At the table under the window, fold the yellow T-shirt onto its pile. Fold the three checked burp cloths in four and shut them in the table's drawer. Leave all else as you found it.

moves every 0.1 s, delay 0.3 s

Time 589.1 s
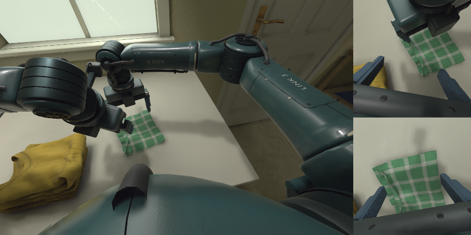C549 R458592332499600503590500543106e534536322 L451575308485588545594526480106e385527273 E486548

R501499494499500499500 L484491498500515508500
R502499495499500499500 L484492497500515507500
R502500494499500500500 L484493497500514507500
R502500495499500500500 L485494497500513506500
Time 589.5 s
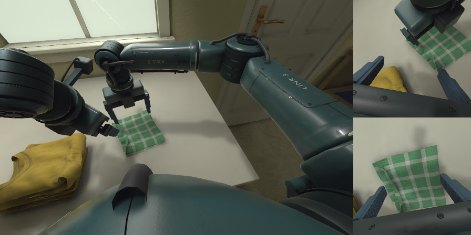C549 R459592330499600502590500543106e535536322 L444570307486587548584536460106e379525265 E486548

R501500495 L487495498500512506500
R501500496499500499500 L490497498500509504500
L494498499500506503500
R500500499 L497499499
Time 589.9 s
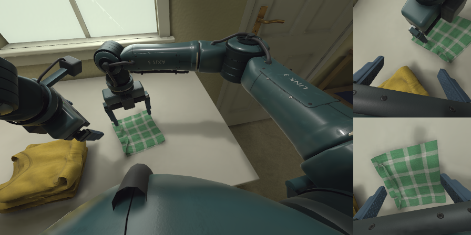C549 R459592328500600501590500543106e535536322 L437568306488585551571543444106e373525256 E486548

L499500500e500496498
hold
hold
R500503498500499501493
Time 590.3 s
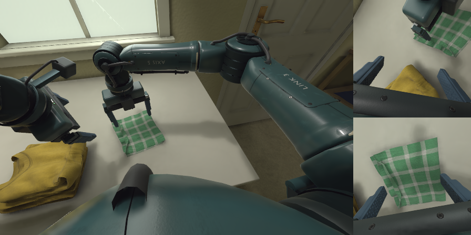C549 R459592327500600500590500543106e535536322 L435567305488585552564546439106e371525251 E486548

R500505495
R501508493501498501500
R501510492501497502493
R501511494501496502500
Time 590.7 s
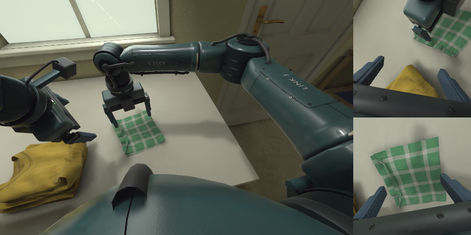C549 R459592326500600500590500543102e535536322 L435567305488585552565546439106e371525251 E486548

R500512495501496501493
R500513497
R500513498501499501493
R500512499
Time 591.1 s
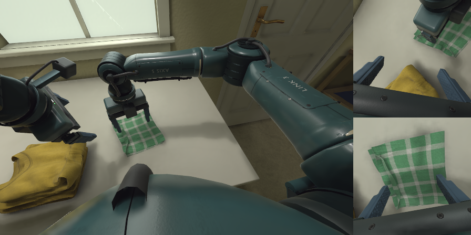C549 R460597323497600501588502547088e537538322 L435567305488585552565546439106e371525251 E486548

R500510500500500500493
R500508500
R500506500500500500493
hold
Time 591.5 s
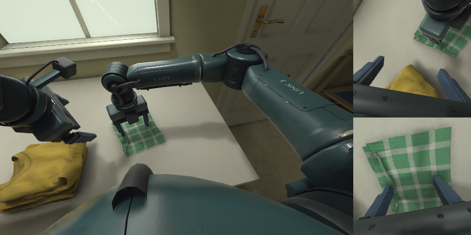C549 R460602323497600502587502549074e537541322 L435567305488585552565546439106e371525251 E486548

R500501500500500500493
R500500500
R500500500500500500493
hold
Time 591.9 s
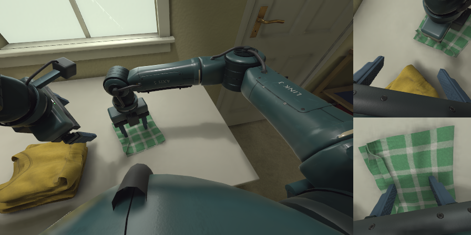C549 R460604323497600502587502549060e537542322 L435567305488585552565546439106e371525251 E486548

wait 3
R500501500
R500502500
R500503500
R500503500
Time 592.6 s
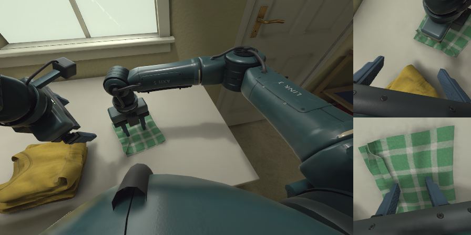C549 R460604323497600502587502549050e537542322 L435567305488585552565546439106e371525251 E486548

hold
hold
R500501500
R499501500500500500540
